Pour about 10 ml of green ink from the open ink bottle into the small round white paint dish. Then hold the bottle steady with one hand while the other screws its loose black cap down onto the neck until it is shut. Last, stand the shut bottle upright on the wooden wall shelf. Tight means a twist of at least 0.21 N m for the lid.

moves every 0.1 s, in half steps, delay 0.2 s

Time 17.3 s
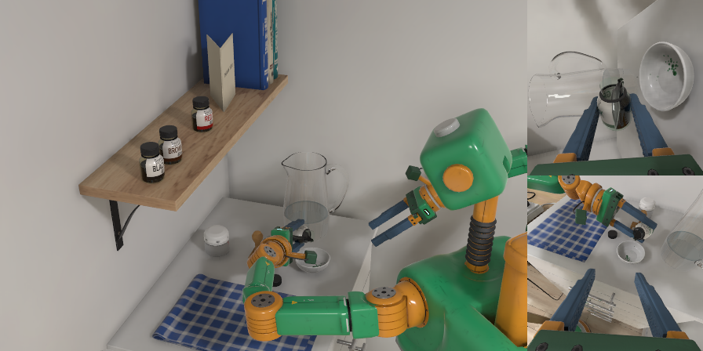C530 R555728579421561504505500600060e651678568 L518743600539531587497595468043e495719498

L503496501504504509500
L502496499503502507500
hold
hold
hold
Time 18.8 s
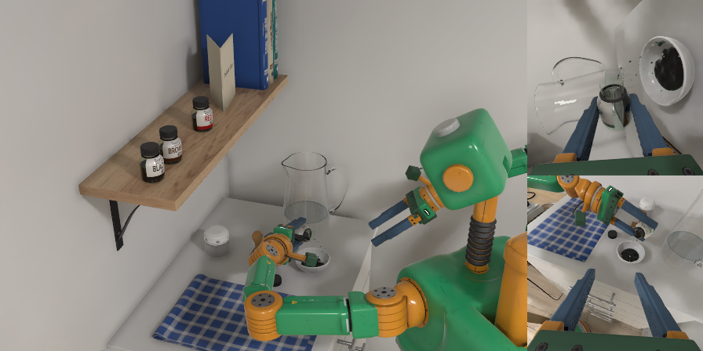C530 R555728579421561504505500600060e651678568 L518742600539531587488595471043e495719498

hold
hold
L502500499498500496500
L502502499496498491500
L501506497493494484500
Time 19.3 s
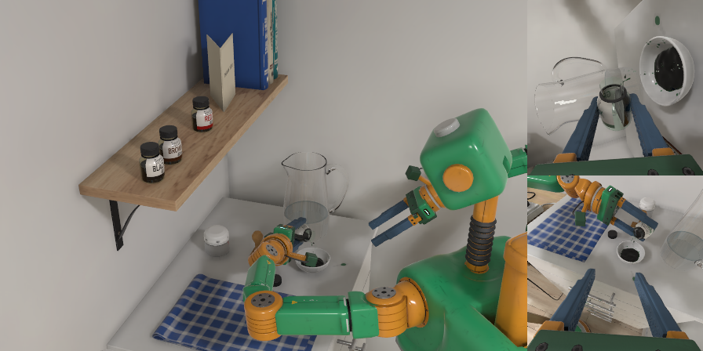C530 R555728579421561504505500600060e651678568 L518742600539531587488595471043e495719498

L500508496490490476500
L498508496486490469500
L499504498486490467500
L497500499486488467500
L497496499486488469500
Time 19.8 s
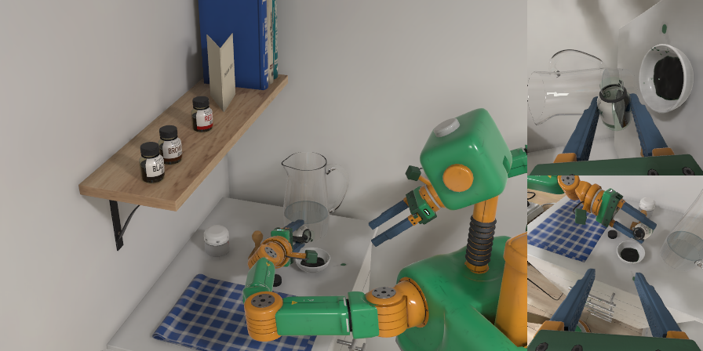C530 R555728579421561504505500600060e651678568 L518743600540531586506593464043e495719498

L497494499487490471500
L500494500490492478500
L500494500494494485500
hold
hold
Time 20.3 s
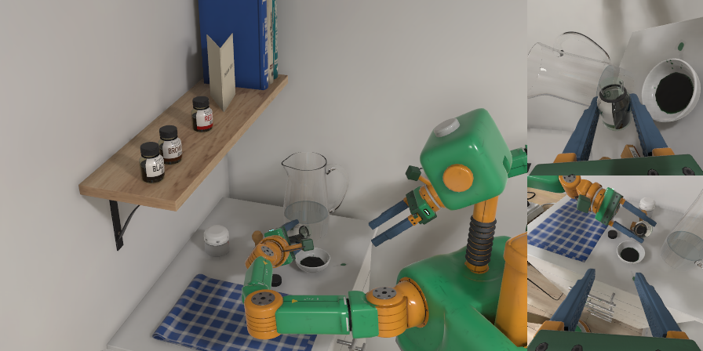C530 R555728579421561504505500600060e651678568 L517743600540531586534583455043e495718498

L502500499500500500500
hold
hold
L503498497
hold
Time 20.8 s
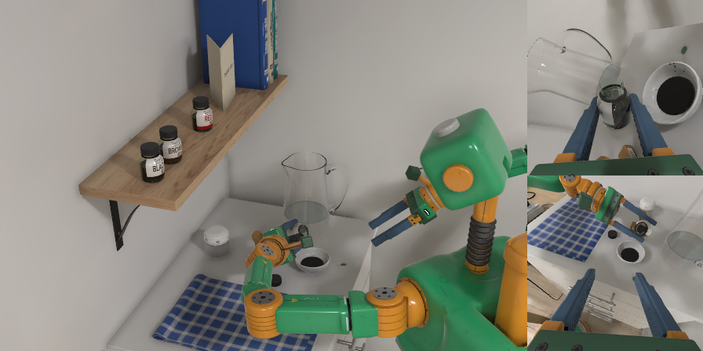C530 R555728579421561504505500600060e651678568 L517743600540531586537581454043e495718498

hold
L505498496498500496500
L508498492497498493500
L514496483494496485500
L527492471486496473500
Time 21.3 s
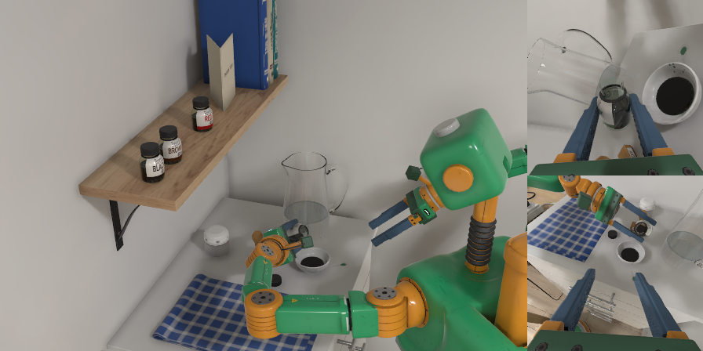C530 R555728579421561504505500600060e651678568 L517743600540531586538580454043e495717498

R502500499 L533488461482494464500
R499502503497504499495e493504505 L539488455477492458500
R491510508491514495500e478496505 L540490452476492456500
R482518514485524491494e460484502 L542492451477494453500
R474524520480532489500e444478501 L543506449477494453500
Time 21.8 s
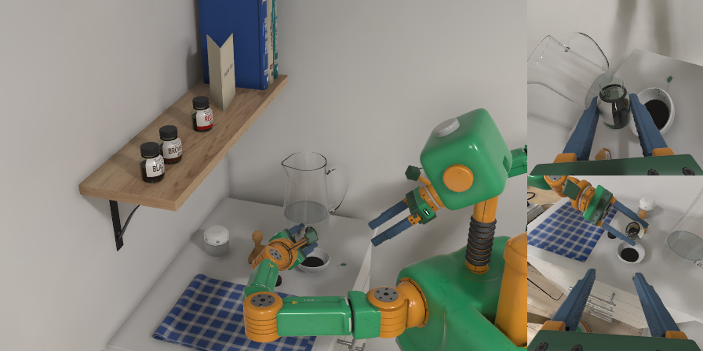C530 R555728579421562504506501600055e651678569 L523741592542532585558562447043e495714491

R469528524475538487494e433478496 L544524446476492454500
R468530527472542486500e425480493 L546538445476492456500
R469530529474544485493e422486492 L547546447475494458500
R470530531474544485500 L537542455479496468500
R470530531475544487494 L526530469486496478500
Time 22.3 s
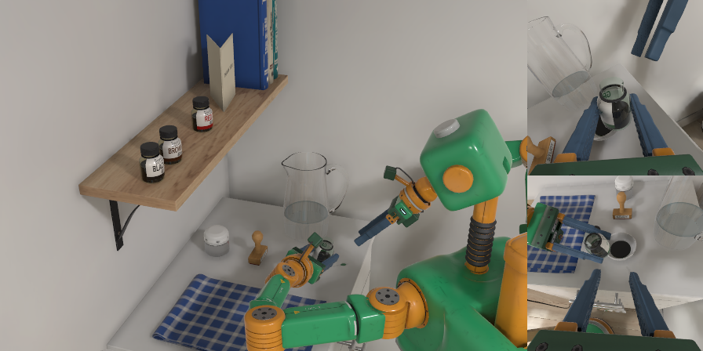C530 R548734585431571512534518592043e636674569 L533744579548532582581521445043e496714481

R469530529475546487500 L514516483493498488500
R469530529475546487495 L508506492
R470528526475542487500
R473524523477538488500
R479518516483530492500e453538507
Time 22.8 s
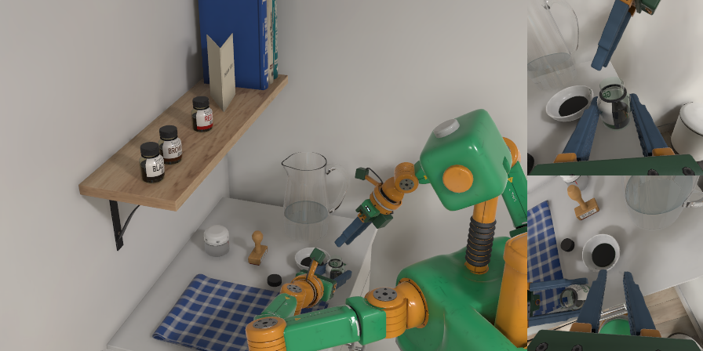C530 R539742593447583518569530566025e617676569 L539750572551531580584500446043e497716477

R488510507489520496500e474530509
R495506504495510498500
L504498498500500500500
hold
hold
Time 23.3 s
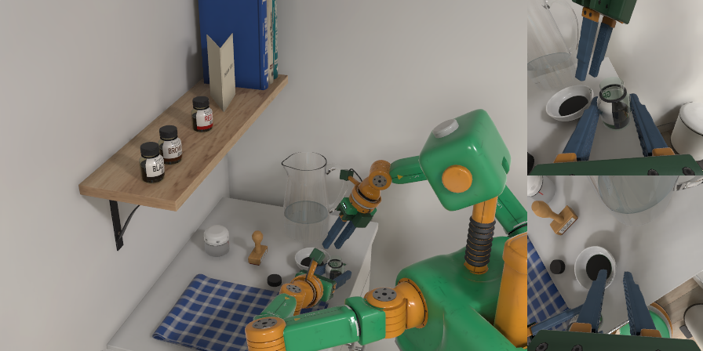C530 R534747596457589516584532544025e607684570 L539750572551531580584500446043e497716477

R500498496503496503500 L498496490
R495494493506492504505 L490494478500502500500
R487490484512480508500 L475490452500504500500
R477486477517470510510 L461488430500506500500
R472482471523462512500 L452484414500508500500
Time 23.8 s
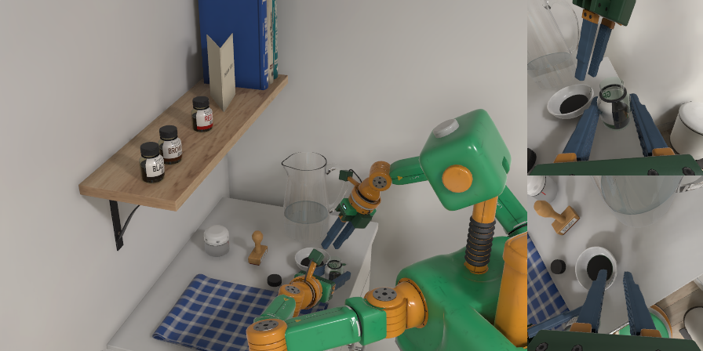C530 R533746596456588517582533547025e607683570 L537750570551531580584500446043e497716475

R469480468526458515505e502496499 L450484411498508501500e543500433
R466482467525456517500 L458486424498506501500
R462484468524454516507 L470490446499506498500
R457494471524454516500 L485494471
R451502473526456515506 L495498489500502500500
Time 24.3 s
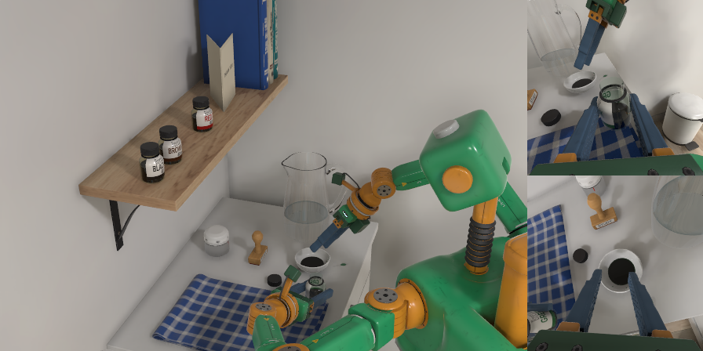C530 R525742589441579517558527577040e609682569 L526746550555531577581501442042e507714457

R449508472527456517500
R449508472525456517506
R451508473522460516500
R457508477521464513500
R469506483516474511500
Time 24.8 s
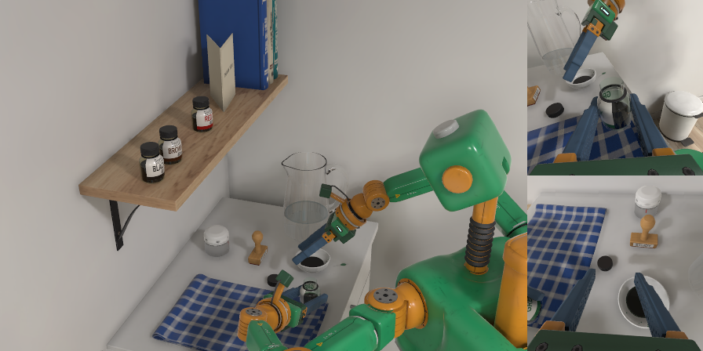C530 R512743582427568507520511597059e605689572 L523745547557531576580500440042e509714456

R483504490509486507500
R496502495503494503500
hold
hold
hold
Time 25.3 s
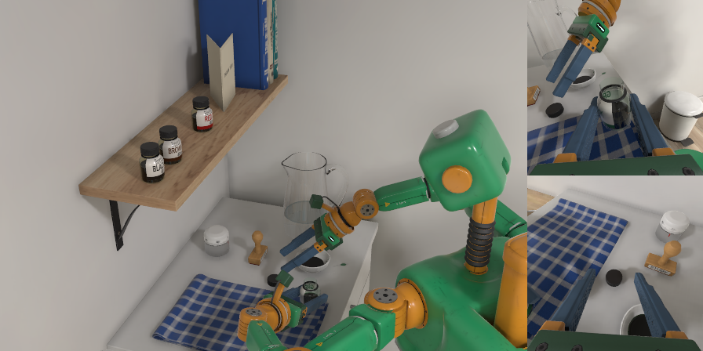C530 R504745578423563500500500600059e601698574 L523745547557531576580500440042e509714456

R497506499
R493516499500500500486
R486528497
R482536499501500502485
R483538501
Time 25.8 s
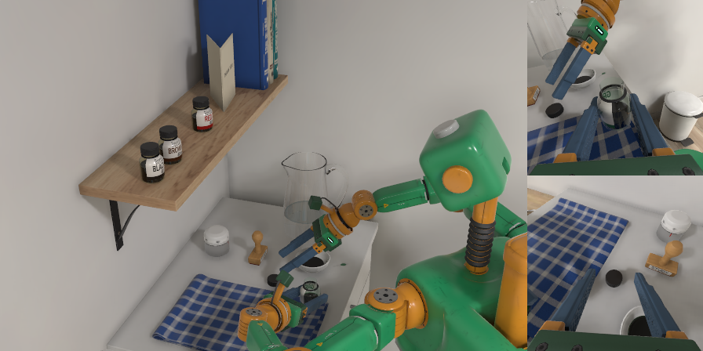C530 R503746578423563499499500600058e600700574 L523745547557531576580500440042e509714456

R487534501
R493526499
R497518499
R499514498
R500508500
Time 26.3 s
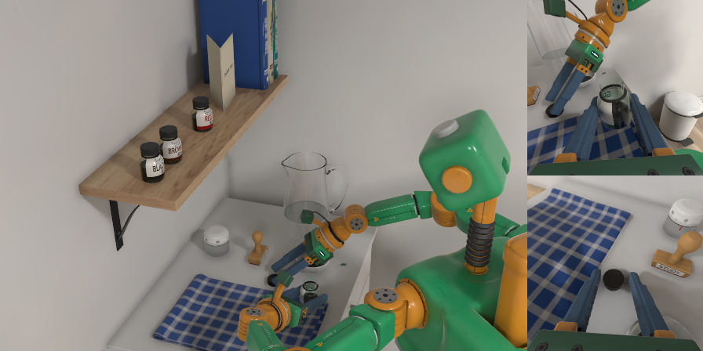C530 R499756579422563499499500600043e595708572 L523745547557531576580500440042e509714456

R502504499
hold
hold
hold
R504500498500500500460
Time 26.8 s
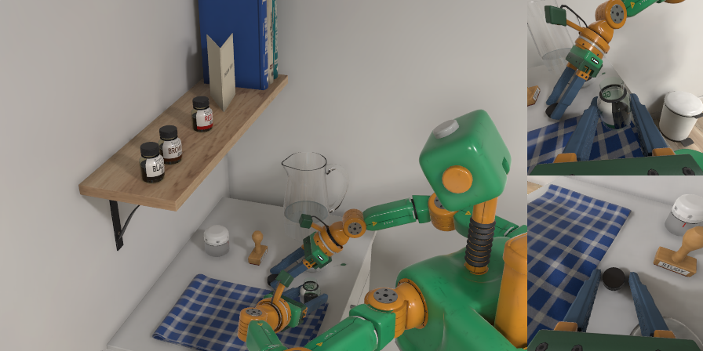C530 R498758579422563500499500600043e595709571 L523745547557531576580500440042e509714456

R504500498500500500460
R504500498500500500467
hold
hold
hold
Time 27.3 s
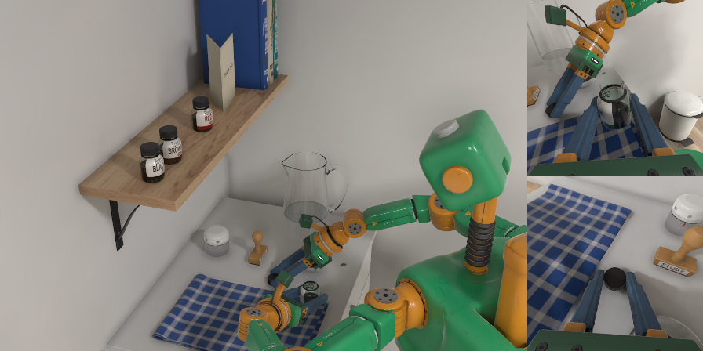C530 R498758579422563500499500600033e595709571 L523745547557531576580500440042e509714456

R505486498
R510470498
R519448498
R530432498
R549428498500496500500
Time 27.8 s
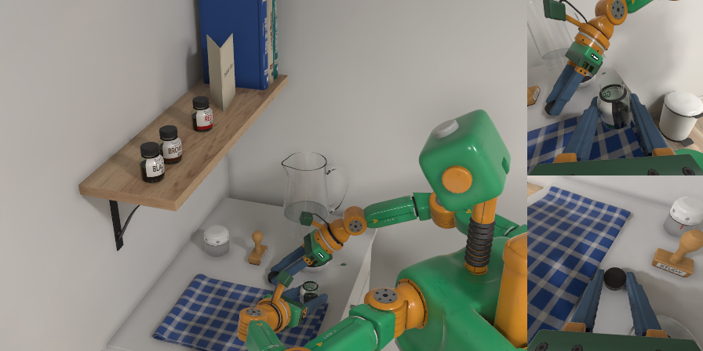C530 R499755579422563500499500600033e595707572 L523745547557531576580500440042e509714456

R570436500500494500500 L505498502
R591446499500492500500 L513498510
R605456500499492498500 L524500520499502503500
R609460500499492498500 L541502534501504502500
R609460500499490498500 L554502549500504500500
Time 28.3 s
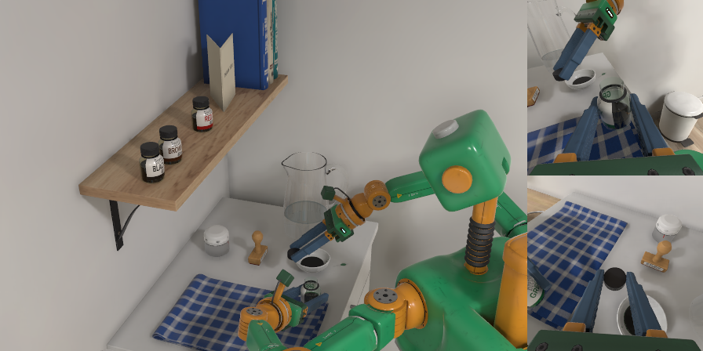C530 R516737579422562498496499600033e616691578 L525745548557531576580500440042e508714457

R608460499499490498500 L565500559500504500500
R607462499499490498500 L568500562500506500500
R601474495499492498500e593510492 L571500563502506499500
R591486493499494498500e581512486 L571498563502506499500
R575502487 L568498560503504501500
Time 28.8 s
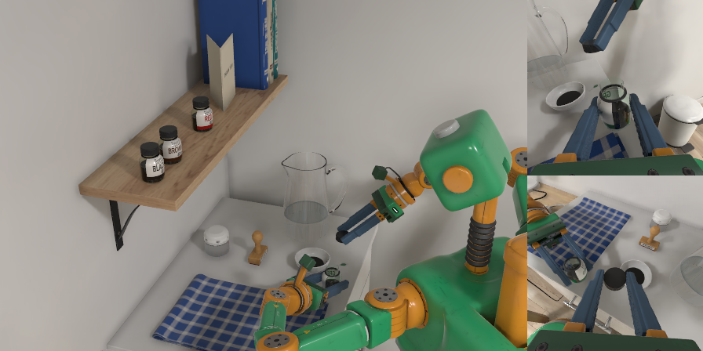C530 R541728579422562493491499600033e638690580 L538746560561532573577500436042e501715467

R561514484499496498500 L563498555503504501500
R542518486 L548498540502504499500
R527514488 L531498526
R514508492 L516498513
hold
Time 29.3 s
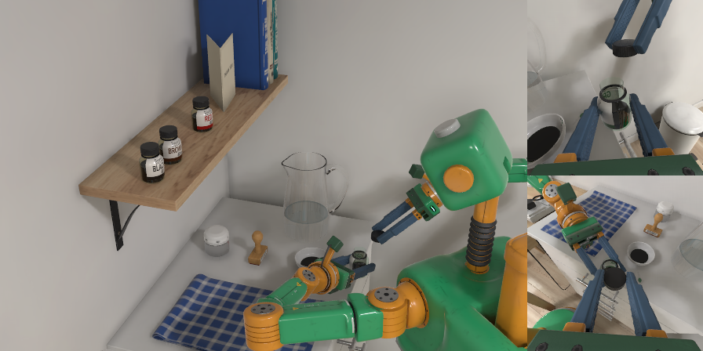C530 R558728577422562491488500599033e655694577 L553747575564531570574500432042e495715488

hold
hold
hold
R493500499
R484502498
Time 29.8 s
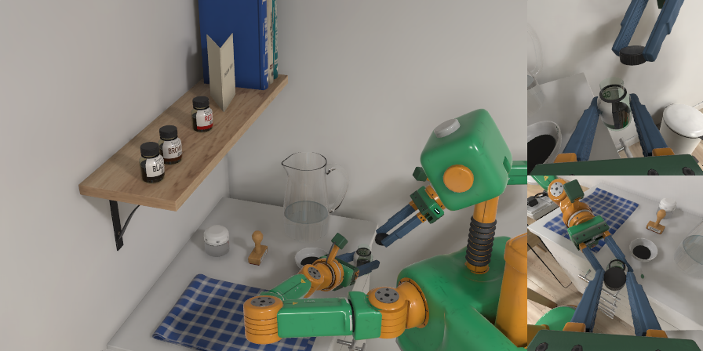C530 R560729576423563490487500599033e657695576 L555747577564531570574500432042e495715491

R472504497
R463504496
R463504496
R469504498
R481508497
